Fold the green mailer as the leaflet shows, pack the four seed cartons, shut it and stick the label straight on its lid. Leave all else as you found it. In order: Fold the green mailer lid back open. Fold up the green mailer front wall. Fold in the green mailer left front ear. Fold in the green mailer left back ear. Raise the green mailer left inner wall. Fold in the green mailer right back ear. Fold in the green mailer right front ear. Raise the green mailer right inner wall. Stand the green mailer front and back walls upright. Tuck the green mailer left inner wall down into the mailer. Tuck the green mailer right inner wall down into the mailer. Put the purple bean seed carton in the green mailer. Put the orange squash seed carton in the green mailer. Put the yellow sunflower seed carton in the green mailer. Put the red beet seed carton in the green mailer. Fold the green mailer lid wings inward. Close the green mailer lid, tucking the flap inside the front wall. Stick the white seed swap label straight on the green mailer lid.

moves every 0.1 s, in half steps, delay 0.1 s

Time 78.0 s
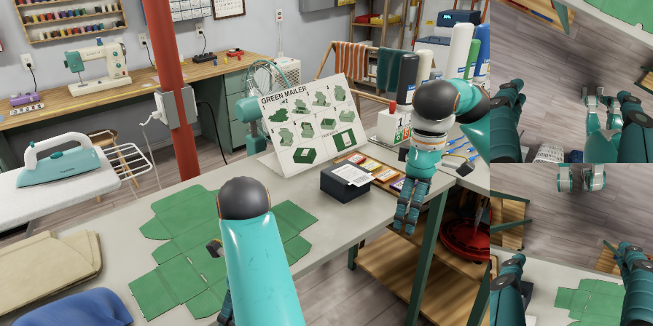C530 R575618395499600500436499423126t500425646i512574647m488574647e625585447 L489629345500600500564501577126t500575645i512426647m488426647e506596277

hold
R500496500 L500496500
R502486499e485506505 L502486499e493504504
R501474498e475504505 L502472499e489500505
R500464500e476492503 L499462498e492488507
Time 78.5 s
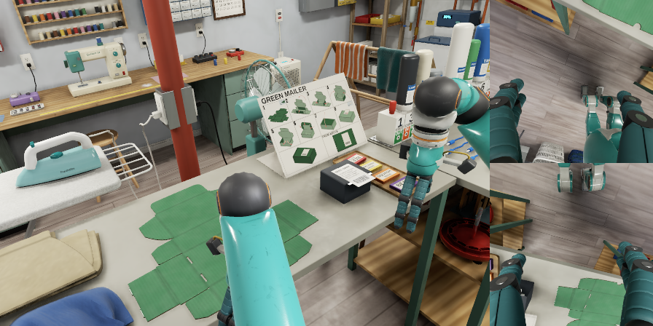C530 R575616395499600500436499423126t500425646i512574647m488574647e624586447 L489626345500600500564500577126t500575645i512426647m488426647e505596278

R500454500502500501500e481482499 L499454498e494478508
R502446499e482476495 L502446499e495474512
R500448500e488472493 L500448500501500502500e497472511
R498458501e493472496 L500460500e499470504
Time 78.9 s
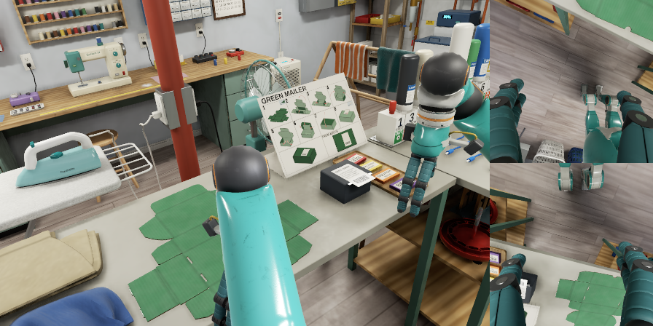C530 R576605395498600501436499423126t500425646i512574647m488574647e619582447 L490615345499600500564500577126t500575645i512426647m488426647e504592280

R500460500e494470495 L500460500500500500500e503464503
R500460500e499468496 L501460502e505462503
R500464500e501466496 L501462502e504464501
R500462500e505462496 L500462500e504462501
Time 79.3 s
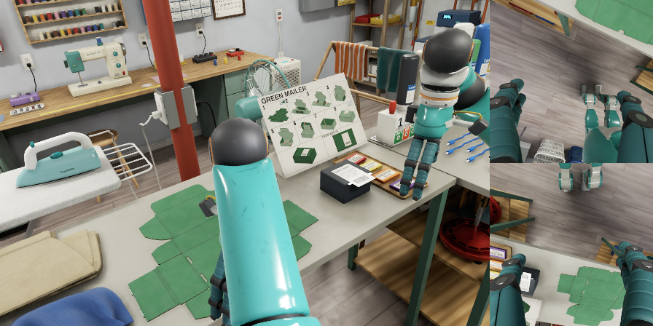C530 R575596395498600501436499423126t500425646i512574647m488574647e618575446 L489607345499600500564501577126t500575645i512426647m488426647e504584281

R500460500e505460496 L500460500e504460499
R502456499e507458494 L500456500e504458501
R500456500e507456494 L500456500e506456500
R500460500e507458494 L500460500e504458501
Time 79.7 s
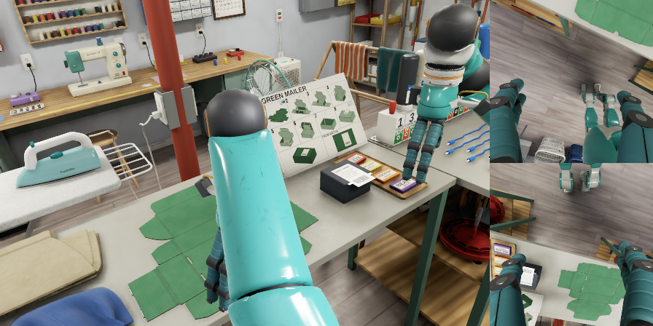C530 R576587395498600501436499423126t500425646i512574647m488574647e619566445 L489597345499600500564501577126t500575645i512426647m488426647e505575281

R500460500e507460494 L500460500e504460501
R498462501e505464496 L498464501e504462501
R498468501e506464498 L498470501e504464499
R498480501e506472500 L499482502e503470497
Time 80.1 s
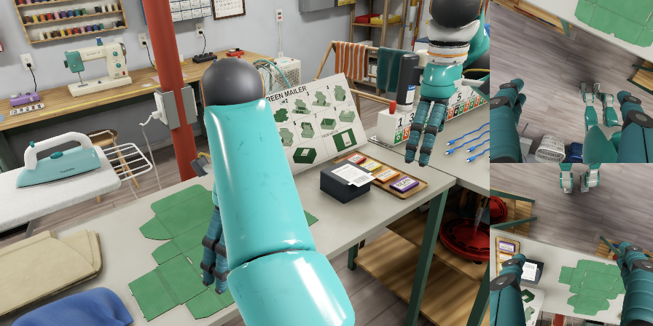C530 R575578395498600501436499423126t500425646i512574647m488574647e620557443 L489589345499600500564501577126t500575645i512426647m488426647e507566281

R499496502499500498500e502490501 L499498502499500498500
Re501502502
R498500501
hold
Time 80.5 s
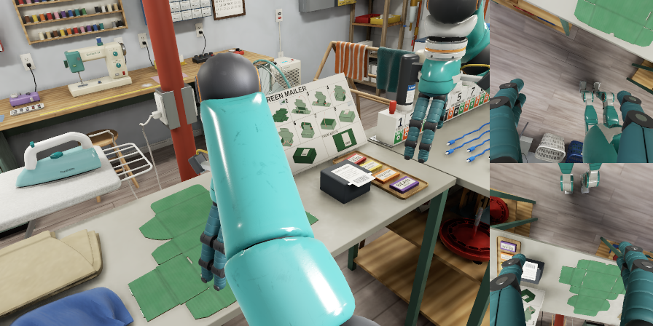C530 R575578396500600500436500423126t500425646i512574647m488574647e621554444 L489588345500600499564500577126t500575645i512426647m488426647e507563281

hold
hold
B501502499
B505505497
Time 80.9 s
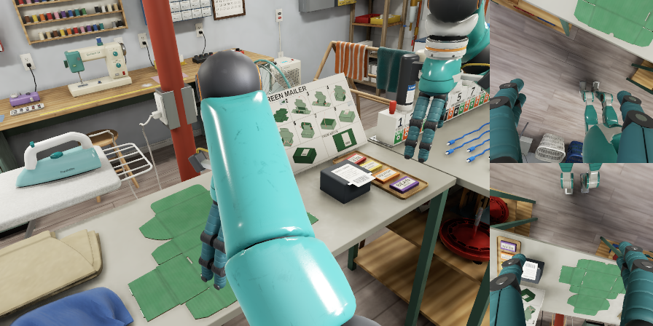C530 R575577395499600500436500423126t500425646i512574647m488574647e621554443 L489588345500600500564500577126t500575645i512426647m488426647e507563281

B509510494
B513514492
L496502499 B516518490
B520522488
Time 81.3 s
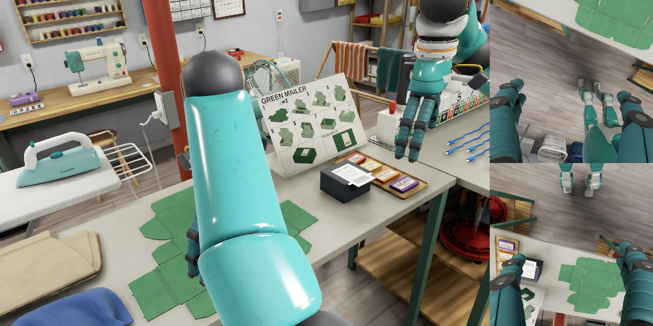C530 R570577396499600500434500425126t500425646i512574647m488574647e618554443 L483588347500600500565500576126t500575645i512426647m488426647e501563283

B523526485
B526529484
B528531482
B530533481
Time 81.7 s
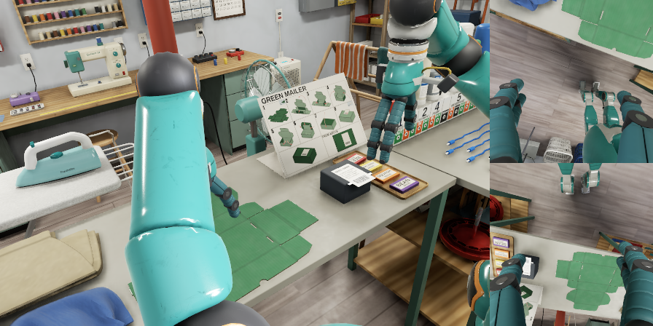C530 R558577396499600500431500428126t500425646i512574647m488574647e608554441 L469588352500600500569500573126t500575645i512426647m488426647e485563286

B532535480
B533536480
B533537479
B533536479
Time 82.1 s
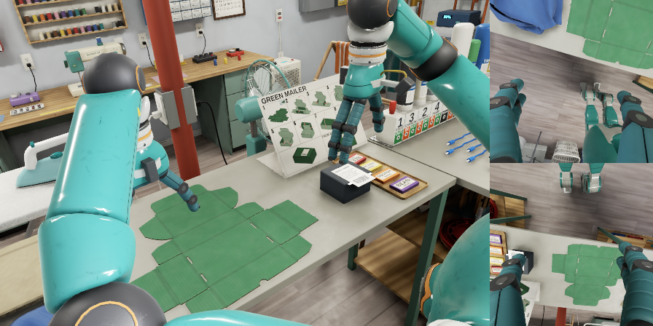C530 R542577398499600500427500432126t500425646i512574647m488574647e595554440 L450588359500600500573500568126t500575645i512426647m488426647e462563293

B533536479
B532535480
B530534481
B529532482
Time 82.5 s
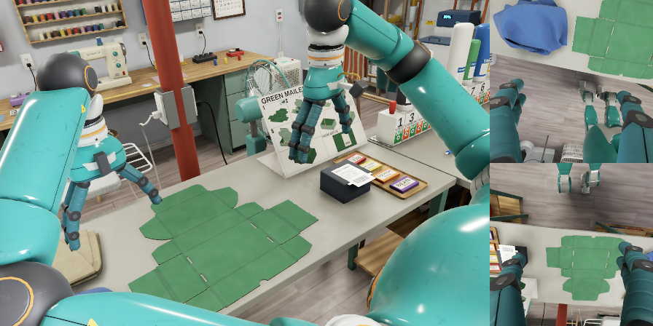C530 R525577401499600500423500437126t500425646i512574647m488574647e581554439 L431588368500600500577500563126t500575645i512426647m488426647e440563301

B527529483
B524526485
B520523487
B517519489
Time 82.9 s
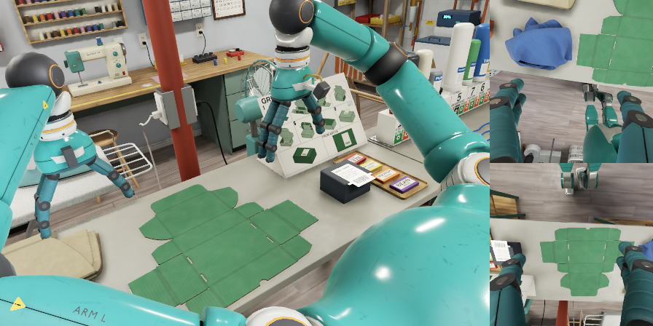C530 R512577404499600500419500441126t500425646i512574647m488574647e570554440 L417588376500600500580500559126t500575645i512426647m488426647e421563309

B514516491
B510511494
B506507496
hold
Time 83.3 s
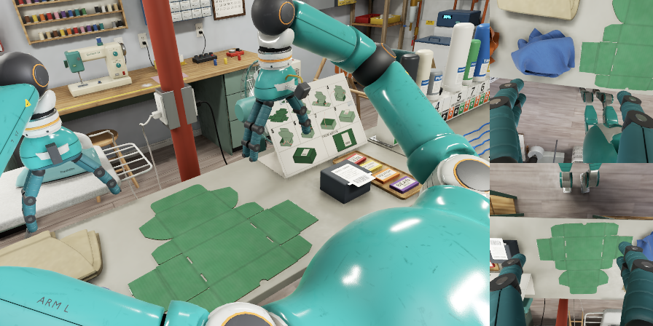C530 R506577406500600501418500443126t500425646i512574647m488574647e564554440 L410588380500600500582500558126t500575645i512426647m488426647e411563313

hold
hold
hold
hold
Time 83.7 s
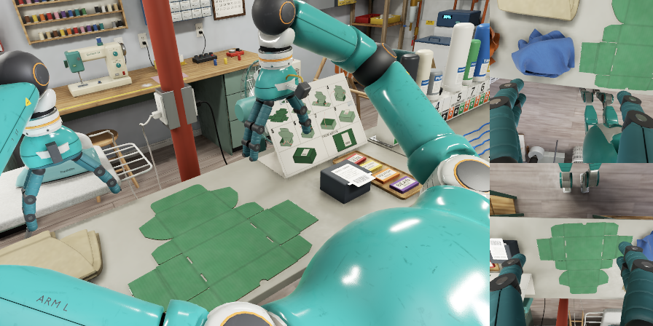C530 R507577406499600501418500443126t500425646i512574647m488574647e563554440 L410588380500600500582500557126t500575645i512426647m488426647e411563314

hold
hold
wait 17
L502502501
L506504507501500496500
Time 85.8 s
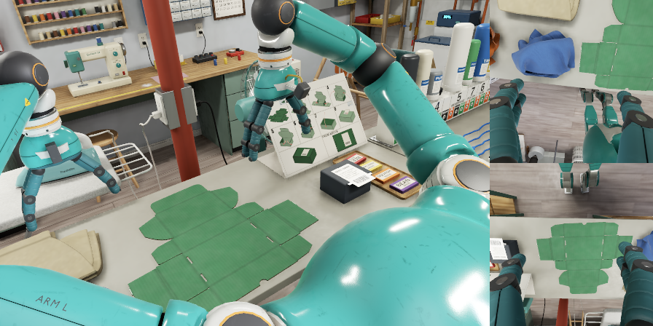C530 R506577406499600501418500443126t500425646i512574647m488574647e563554440 L410588380500600500582500557126t500575645i512426647m488426647e410563314

L512510513503500491500
L520514519506500486500
L526518526508500483500e499504502
L532520530508500479500e499504504
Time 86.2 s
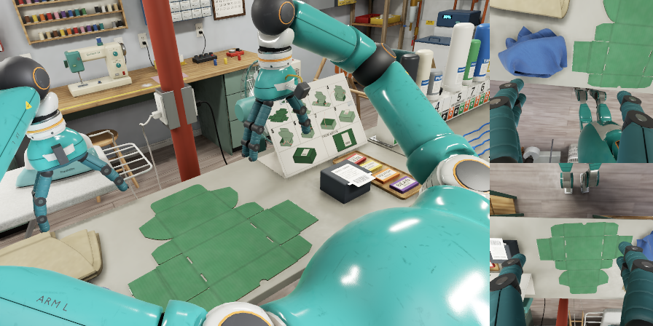C530 R506577406499600501418500443126t500425646i512574647m488574647e563554440 L414590383508600503582492557126t500575645i512426647m488426647e410564314

L542520536510498472500e498508507
L548522542511494467500e497512509
L554520547512492463500e497512509
L557518550512490457500e495518512
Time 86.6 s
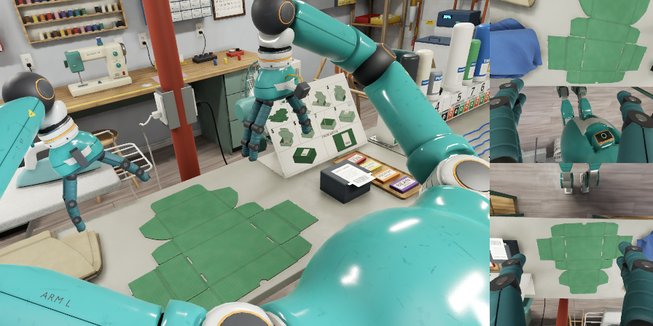C530 R506577406499600501418500443126t500425646i512574647m488574647e563554440 L424595392529595511576471558126t500575645i512426647m488426647e410565316

L560512553511486453500e495524510
L559506558510480449500e495524510
L556498563511476445500e495520512
L550490569510472441500e495524512
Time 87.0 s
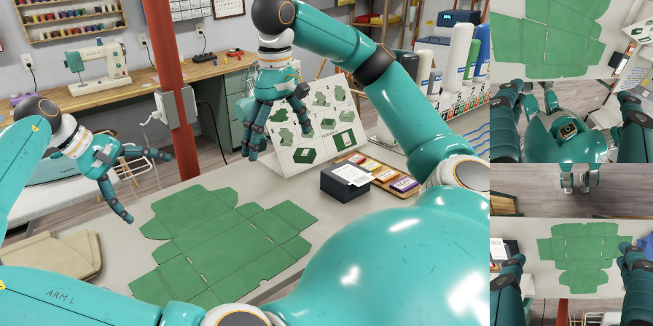C530 R506577406499600501418500443126t500425646i512574647m488574647e563554440 L438597405558578524552442563126t500575645i512426647m488426647e409570319

L539482574506466436500e495526512
L527474576503462434500e497524509
L511470578499458434500e496526507
L495468581496454430500e495530510
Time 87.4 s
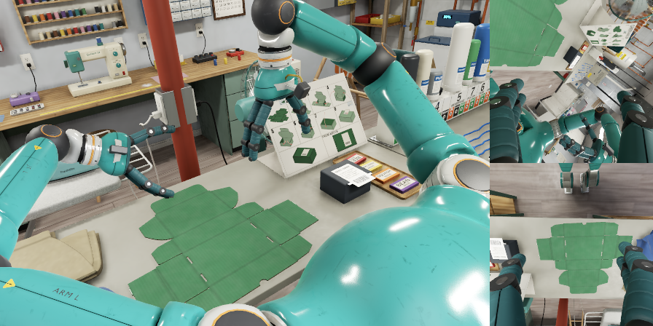C530 R506577406499600501418500443126t500425646i512574647m488574647e563554440 L446591422578543545502426567126t500575645i512426647m488426647e408575321

L480460579493454429500e497526509
L465464577491454428500e497528511
L451464575489454428500e499520511
L443468569485456429500e500518513
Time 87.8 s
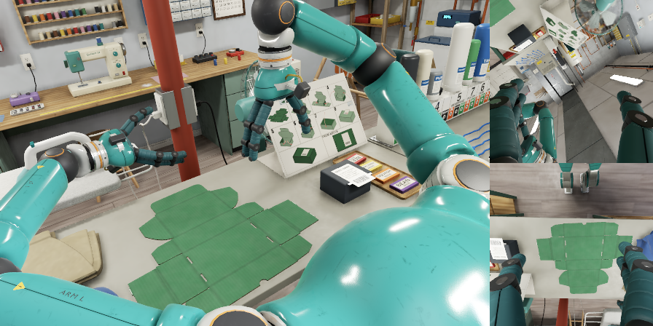C530 R506577406499600501418500443126t500425646i512574647m488574647e563554440 L440582440571505571443446561126t500575645i512426647m488426647e407581324

L439474562483460430500e500518515
L435478557483462428500e501518510
L436488550481466428500e502518512
L442502544477470430500e502516514
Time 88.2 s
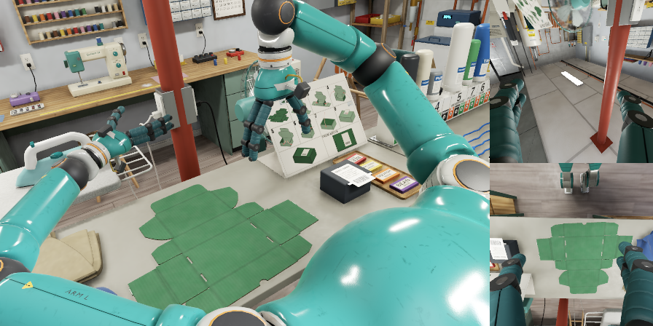C530 R506577406499600501418500443126t500425646i512574647m488574647e563554440 L426577454543484589410494543126t500575645i512426647m488426647e408584327

L447514539475472430500e502514514
L456526534471476431500e503512510
L465540529469482432500e503514512
L475548522468484434500e503512510
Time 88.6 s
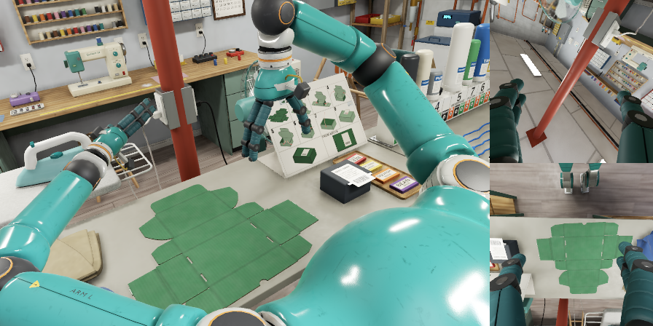C530 R506577406499600501418500443126t500425646i512574647m488574647e563554440 L414581462517488598414548520126t500575645i512426647m488426647e408587330

L487560519467488437500
L498564513466492441500
L504564507465494444500e503514510
L511564503464496448500
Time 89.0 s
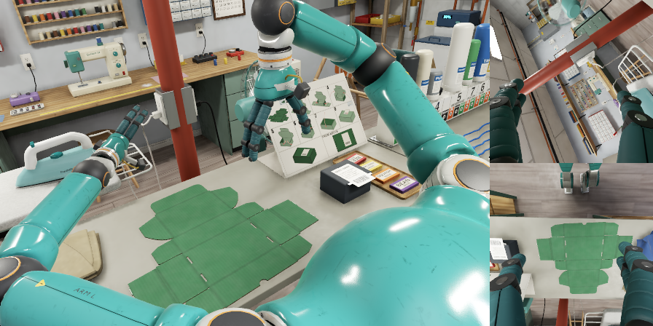C530 R506577406499600501418500443126t500425646i512574647m488574647e563554440 L412595465507508599445584497126t500575645i512426647m488426647e409589332

L513566496465498454500
L510562491467500460500
L507560488469502467500e502508506
L499554484472502475500e501504502
